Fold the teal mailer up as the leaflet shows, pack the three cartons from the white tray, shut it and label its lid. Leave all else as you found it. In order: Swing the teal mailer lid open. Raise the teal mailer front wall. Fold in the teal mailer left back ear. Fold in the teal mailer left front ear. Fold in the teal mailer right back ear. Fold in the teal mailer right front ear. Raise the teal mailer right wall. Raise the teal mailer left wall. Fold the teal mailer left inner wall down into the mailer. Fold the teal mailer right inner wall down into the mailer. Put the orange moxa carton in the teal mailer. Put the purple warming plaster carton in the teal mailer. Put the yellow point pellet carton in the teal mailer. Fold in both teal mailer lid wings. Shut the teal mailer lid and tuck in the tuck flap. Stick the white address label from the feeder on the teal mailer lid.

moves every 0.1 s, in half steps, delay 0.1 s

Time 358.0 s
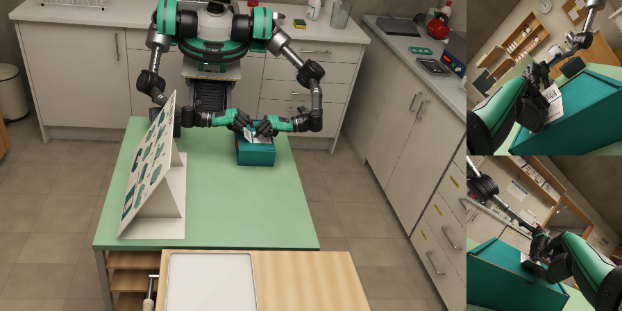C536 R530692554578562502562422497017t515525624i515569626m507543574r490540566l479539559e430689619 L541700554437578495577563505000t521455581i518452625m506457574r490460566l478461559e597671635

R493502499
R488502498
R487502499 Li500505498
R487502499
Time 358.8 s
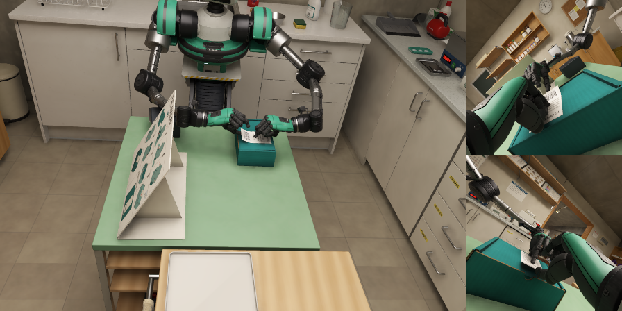C536 R526692554578562502562422497017t515525624i515569626m507543574r490540566l479539559e427690619 L541701554437577495577563505000t521455581i517450625m506457574r490460566l478461559e597671635

Li501506498
Li501507498
hold
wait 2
Li501507497
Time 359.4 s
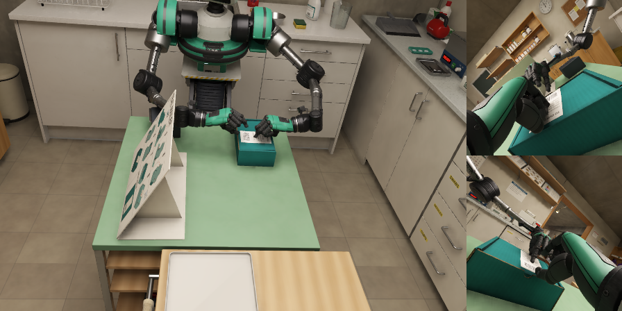C536 R524692554578562502562422497017t515525624i515569626m507543574r490540566l479539559e426690620 L541701554437577495577563505000t521455581i517451625m506457574r490460566l478461559e597671635

hold
R502504499 Li501508497
Li502510496
Li501508497
R501502497 Li501509497
R500498500500502500500
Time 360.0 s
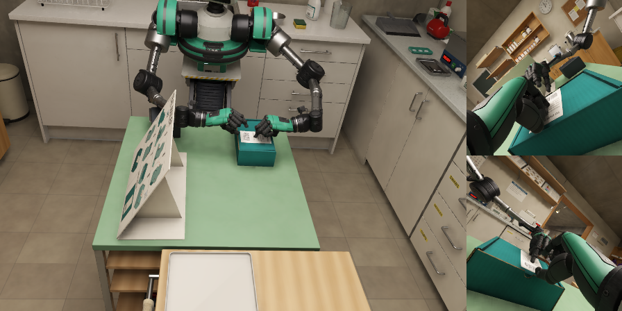C536 R525692554578562502562422497017t515525624i515569626m507543574r490540566l479539559e426690620 L541701554437577495577563505000t521455581i517452625m506457574r490460566l478461559e597671635

R492476507500508506500e464494501 Li501508497
R481454518500516511500e433488505 L500512500
R471442529499520513500 L496496500
R468448539501522514500 L489480500
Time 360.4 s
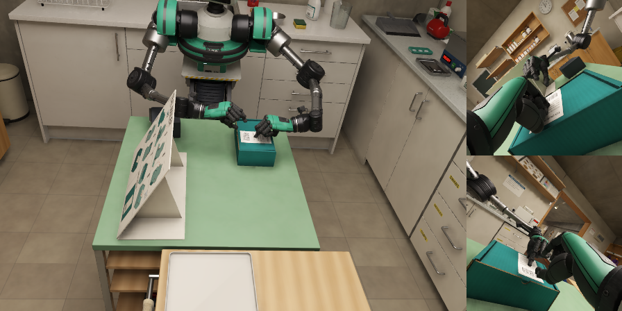C536 R522686556575566496566425493017t515525624i515569626m507543574r490540566l479539559e420689620 L541700554437578495577563505000t521456581i517453624m506457574r490460566l478461559e597671635

R466452544501522514500 L472480500
R465452546501520513500 L459492499i500501500e498496494
R465452546501520513500 L465516499i500499501
R467456541501518513500 L487530499i500497501
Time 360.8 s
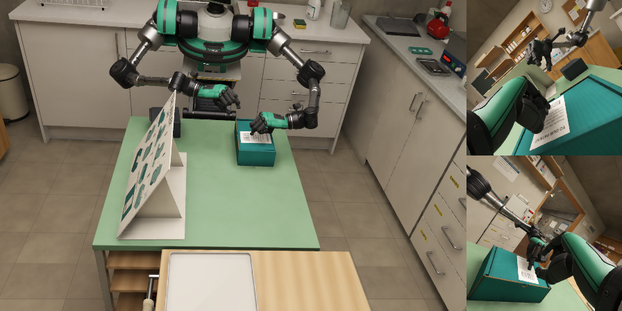C536 R514676564566573485571432482017t515525624i515569626m507543574r490540566l479539559e402682622 L535698554438578496578563505000t521456580i518456623m506457574r490460566l478461559e597670635

R480472525501512508500 L500528500i499497501
hold
Li499498501
L496508500
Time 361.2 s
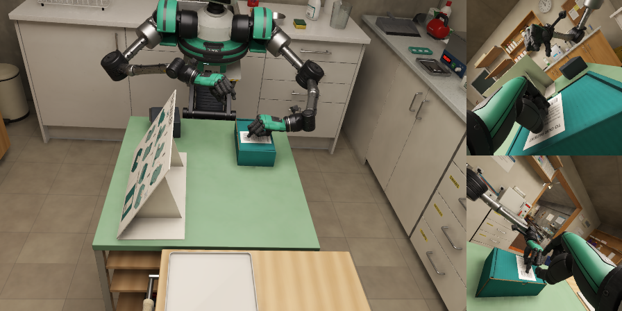C536 R511671569561576480573435476017t515525624i515569626m507543574r490540566l479539559e394675623 L534701554437578495577563505000t521456581i517453624m506457574r490460566l478461559e596671634

L480492499
R498502501 L467482498
L471498498
L489522500
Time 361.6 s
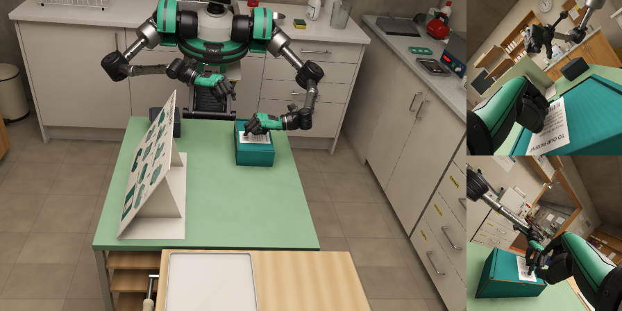C536 R511671568561576480573436476017t515525624i515569626m507543574r490540566l479539559e394675623 L531699554437578496578563506000t521455581i517452625m506457574r490460566l478461559e596671634

L500526500
Li500502500
L500510500i500502499
L501504502
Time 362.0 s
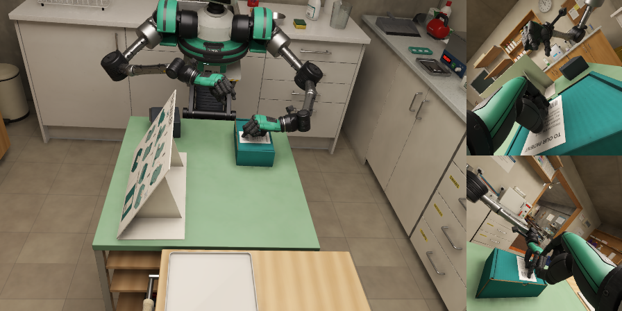C536 R511671569561576480573435476017t515525624i515569626m507543574r490540566l479539559e394675623 L529701554437578495577563505000t521455581i517450625m506457574r490460566l478461559e595672633

L512472508503500490500
L526438517503500480500i500502500e536452514
L549422532501500476500e550440528
L567434544501500476500i500498501e551446542
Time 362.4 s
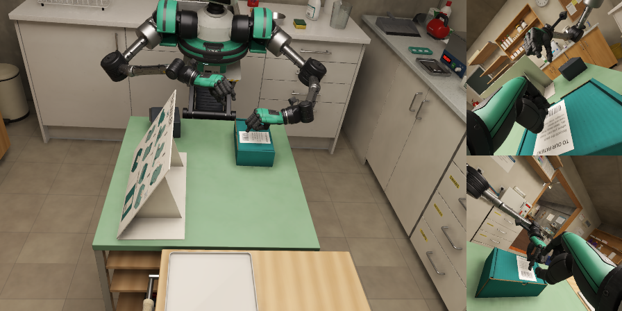C536 R510671568561576480573436476017t515525624i515569626m507543574r490540566l479539559e394675623 L533693556444583496583556506000t521456581i517454624m506457574r490460566l478461559e599668635

R501502502 L576446551502500478500e549452547
L578446551502500478500
L578448549502500478500
L578446549502500478500
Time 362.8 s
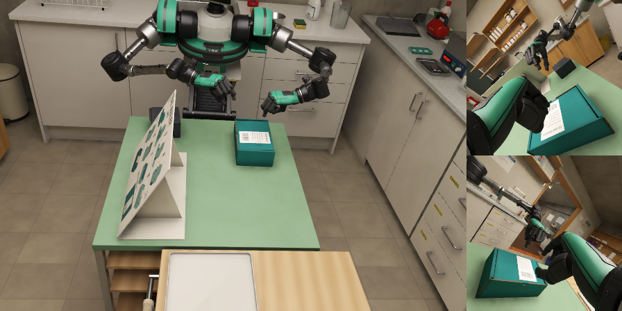C536 R511671568561576480573436476017t515525624i515569626m507543574r490540566l479539559e394675623 L549681566459591496591541507000t521455581i517452625m506457574r490460566l478461559e609658644

L576448551504502477500
L573450548502502478500
L547470531
L518488512502500495500
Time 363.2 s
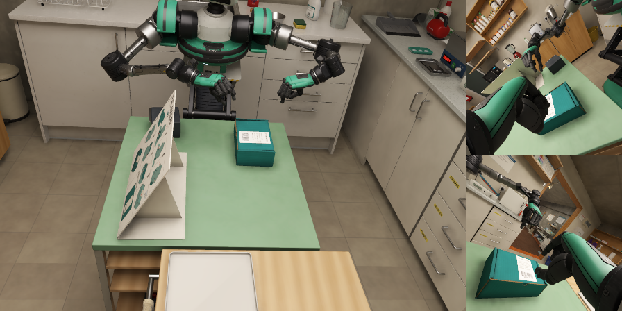C536 R511671568561576480573435476017t515525624i515569626m507543574r490540566l479539559e394675623 L564671576473596497596527507000t521455581i517452625m506457574r490460566l478461559e614650653

hold
hold
hold
hold
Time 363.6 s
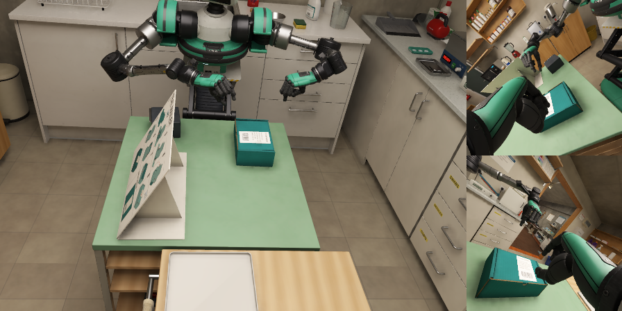C536 R511671568561576480573436476017t515525624i515569626m507543574r490540566l479539559e394675623 L565671576474597499596526508000t521455581i517452625m506457574r490460566l478461559e615649654

R499500503
L500502500
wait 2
Lt500500502i499497501m500500501
Lt499502518i499483504m500499512r500501505l500500501
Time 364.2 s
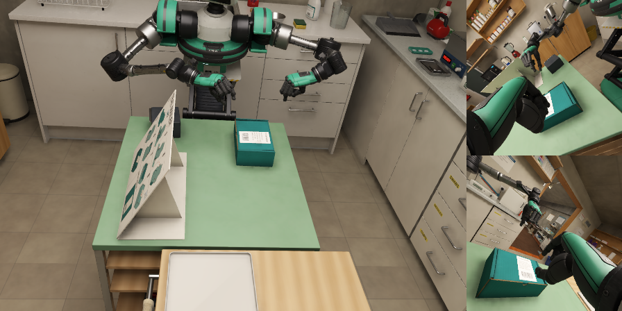C536 R510671569561576480573436476017t515525624i515569626m507543574r490540566l479539559e393675623 L565671576474597498596526507000t521455581i517452625m506457574r490460566l478461559e614649654

Lt496519538i500463504m499489532r499498527l501503514
Lt495543540i502453500m498460546r497471551l499490539
Lt495552522i504466497m498441535r496443548l495456546
Lt498536505i504478496m499450516r497444525l494434525
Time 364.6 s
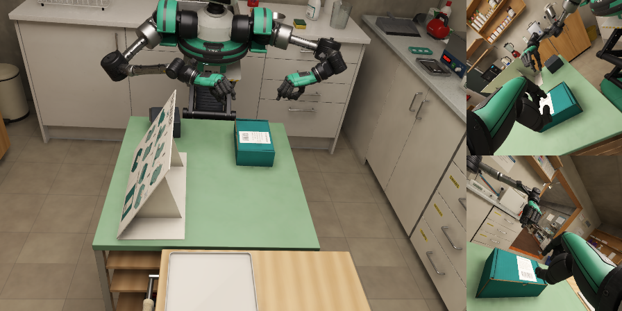C536 R510671569561576480573436476017t515525624i515569626m507543574r490540566l479539559e393675623 L565671576474597499596526507028t518474619i517416629m505444609r489456598l478464578e614649654

Lt499517498m500478501r500462503l496451504
Lt500507498m500492499r501483498l499476493
Lt500503499m500497500r501492499l500492496
hold
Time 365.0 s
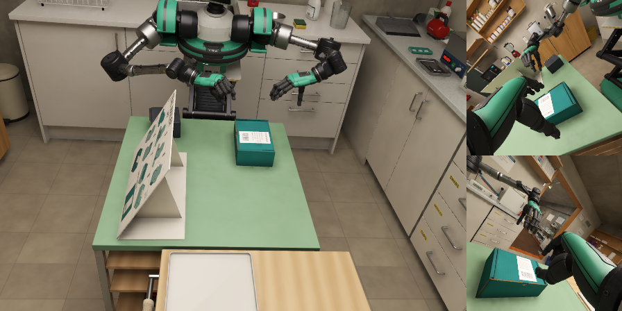C536 R510671569561576480573436476017t515525624i515569626m507543574r490540566l479539559e393675623 L565671576474597499596526507096t515511624i521396625m504397625r487396622l472400605e614649654

Rt500497501i500504501m499500503r500500501 Ll500499500
Rt500487502i500515502m499503519r500499509l500499503 Ll500499500
Rt500475501i502526501m497522541r499507535l501498520
Rt500472499i503526498m497544544r497538553l498517543
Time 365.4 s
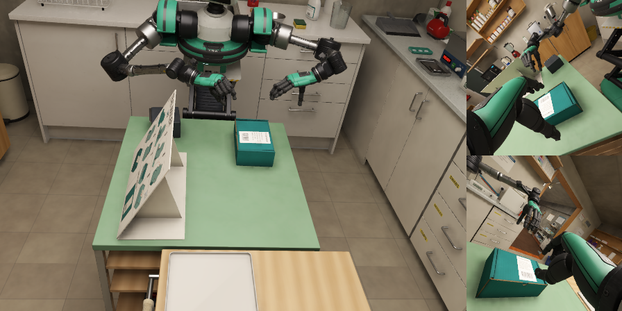C536 R510671569561576480573436476020t515523625i515572626m506543576r490540567l479539560e393675623 L565671576474597499596526507096t515512623i521396625m504394625r487393622l472396602e614649654

Rt500476497i506520497m499553530r498563542l493552542
Ri504510497m501540510r499550519l491563520
Rm501521501r500524502l495542501
Rm500509499r500513498l500518494
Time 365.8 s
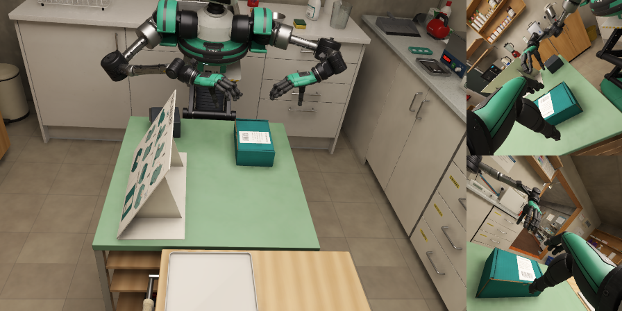C536 R510671569561576480573436476090t515492624i520601626m504592626r488587623l474572609e393675623 L565671576474597499596526507096t515512623i521396625m504394625r487393622l472397603e614649654

Rl501507496
hold
hold
hold
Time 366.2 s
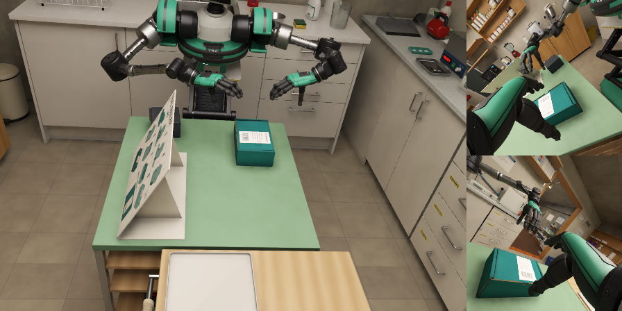C536 R510671569561576480573435476096t515488623i521601626m504606625r488606622l473601604e393675623 L565671576474597499596526507096t515512623i521396625m504394625r487393622l472397603e614649654

hold
hold
hold
hold
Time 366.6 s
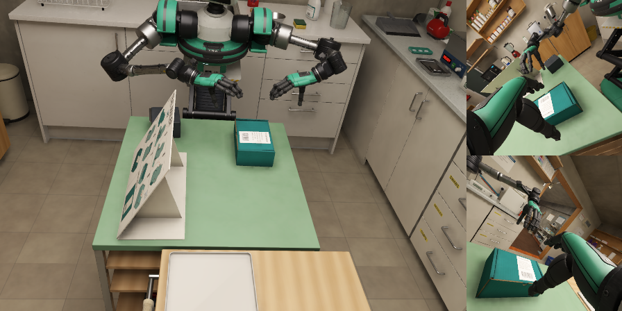C536 R510671569561576480573436476096t515488623i521601626m504606625r488607621l473601604e393675623 L565671576474597499596526507096t515512623i521396625m504394625r487393622l472397603e614649654

hold
hold
